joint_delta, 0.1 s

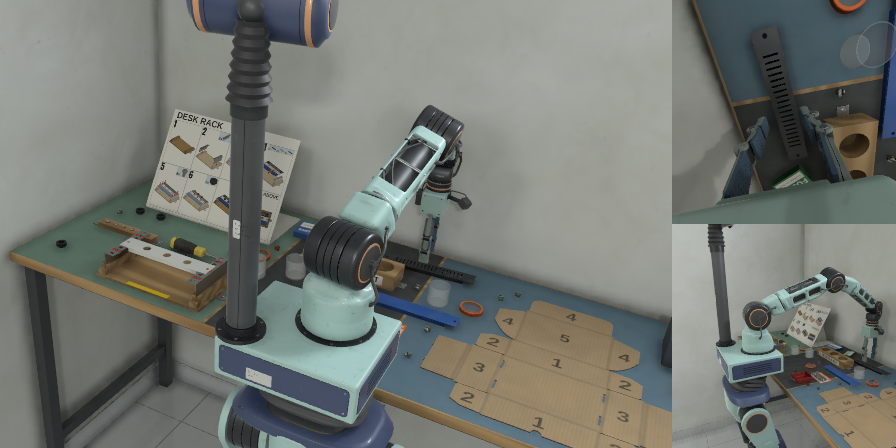R joints 9 64 20 60 -21 60 -83, 676 5 60, -1 0 -100, -100 -6 1, 56. Torso joints 427. Base. Camera -980 -378 962, 83 33 -45, 41 -91 9

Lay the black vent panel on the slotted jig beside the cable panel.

R501515496506497480501493 B500500500
